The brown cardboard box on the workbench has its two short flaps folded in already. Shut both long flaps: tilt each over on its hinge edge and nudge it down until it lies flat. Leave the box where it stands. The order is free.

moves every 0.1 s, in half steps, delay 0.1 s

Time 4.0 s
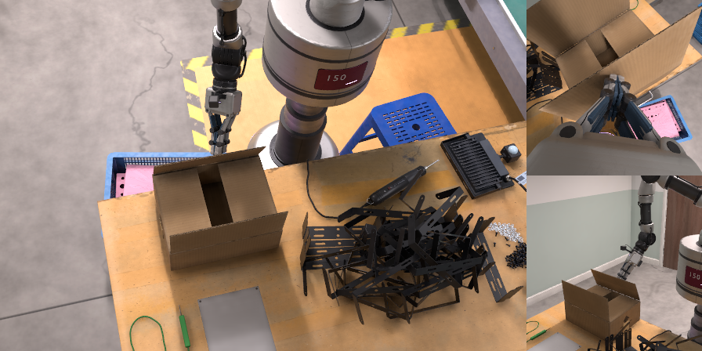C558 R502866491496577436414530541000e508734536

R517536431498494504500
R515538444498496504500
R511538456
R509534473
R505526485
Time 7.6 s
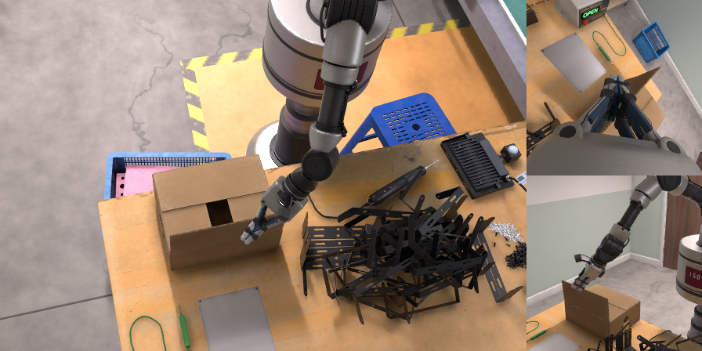C558 R523845420446577467425473561000e565735497

hold
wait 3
R498500501
hold
hold
hold
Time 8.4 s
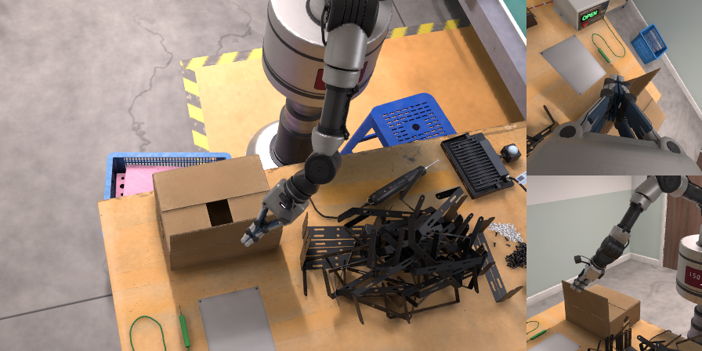C558 R523846420445577467426473561000e566736497

R496524509503500501500
R493548523505502501500
R489570539508502505500
R486572550508500509500
R483562569505500511500
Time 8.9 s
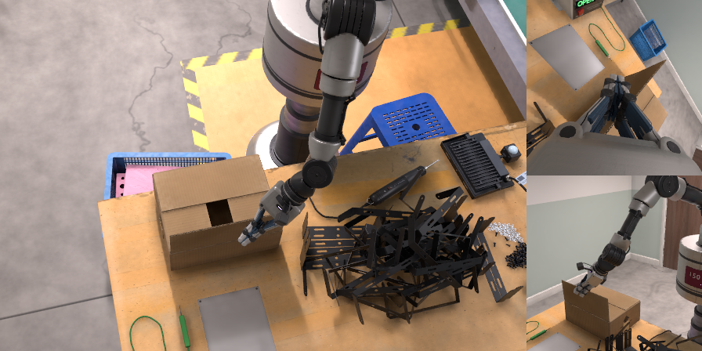C558 R521855425443577470427469561000e565740495

R479546581502498511500
R477532589501498509500
R476526592499498505500
R478530591496500500500
R477540586493500497500
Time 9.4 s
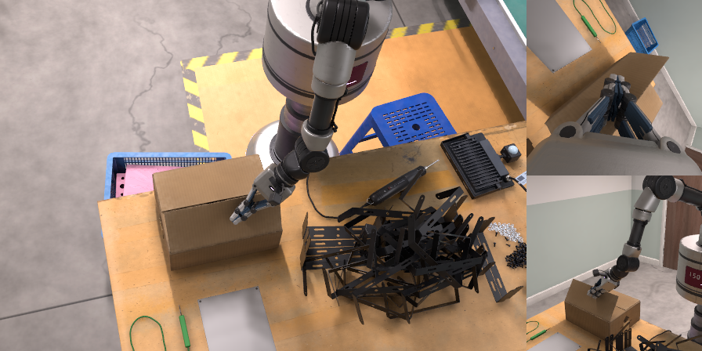C558 R516865446438572470428463559000e562743494

R482546567494500494500
R486550550493500492500
R491542531493502492500
R495534519496500493500
R496522509498500497500
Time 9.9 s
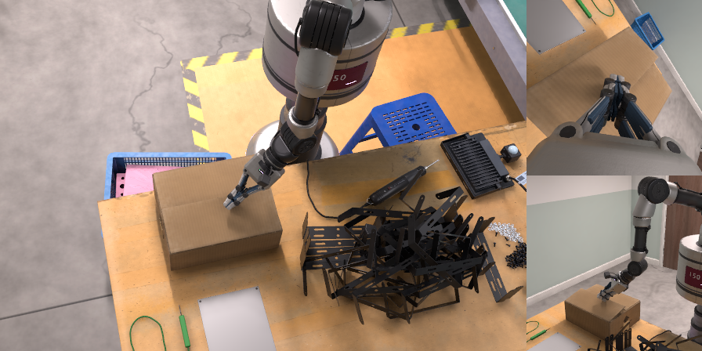C558 R512876459442574465427471561000e554747495

R499516505499500498500
R499510503
hold
R498504501
R498504501
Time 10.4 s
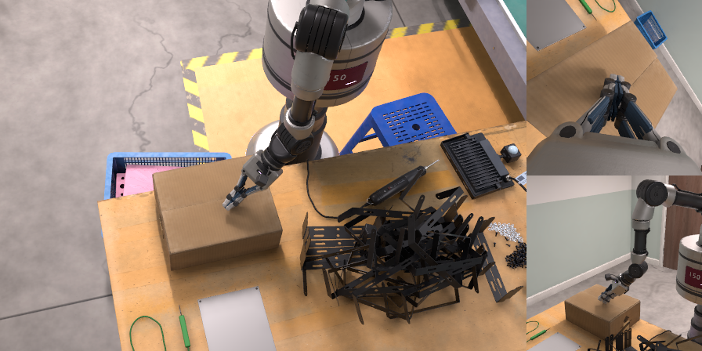C558 R512879460443574465426472562000e552750494

R499506503
R501506502502500499500
R501506502
R500504500
hold
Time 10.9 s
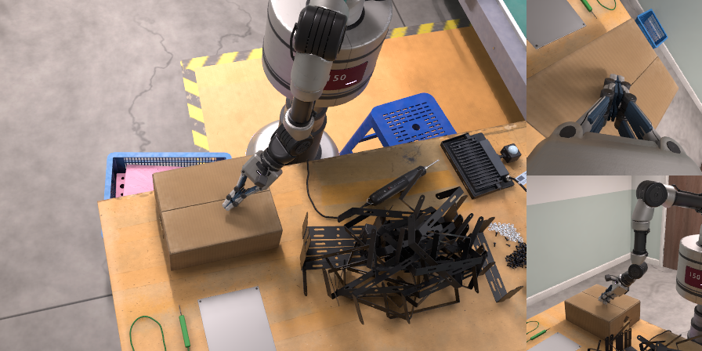C558 R512880461443574465426472561000e552751494

hold
R501482502500500500540
R499460503498500501540
R500432504496500500540
R503420510496500500540
R506414513497500502540
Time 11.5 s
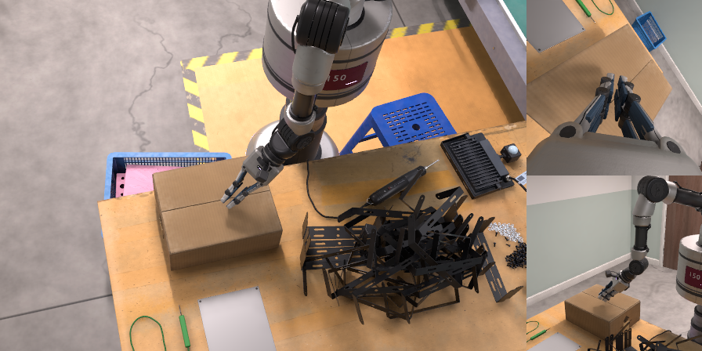C558 R512873461443574464426473562014e552745496

R508414516497500502540
R512414521497498502540
R513416525497498502540
R514422527497500502540
R514428527496500500540
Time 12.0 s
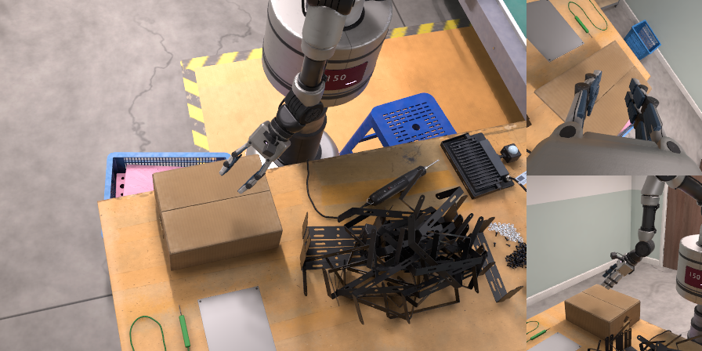C558 R514852466442572461426474562058e556725505

R513444522497498499540
R509460518498498501540
R503480510501500502535
hold
R502500499500500500500
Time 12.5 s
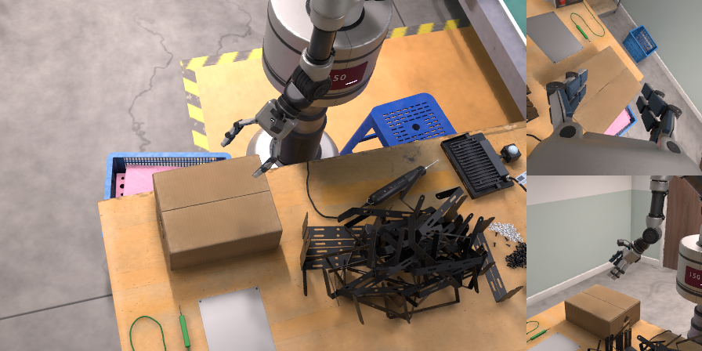C558 R517839471442571459425475562102e559713513

hold
R500500500
hold
hold
hold
